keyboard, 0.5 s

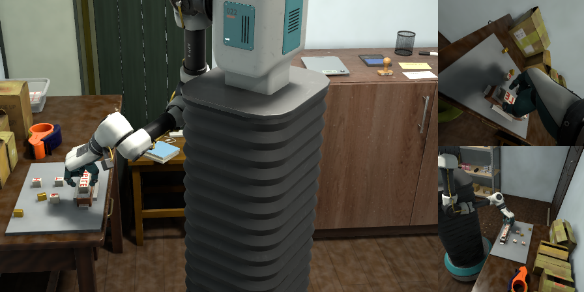R -372 884 1475, -4 94 33, -99 0 -11, 21, tips 15 22 124, 15 72 125, 6 43 73, -10 39 64, -22 40 56. Base. Camera 1712, 1 46 89, 100 -1 0

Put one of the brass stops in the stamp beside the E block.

> a96 r1 s40 k11 e5 l1 middle 0 1 1 ring 0 1 2 little -1 0 2
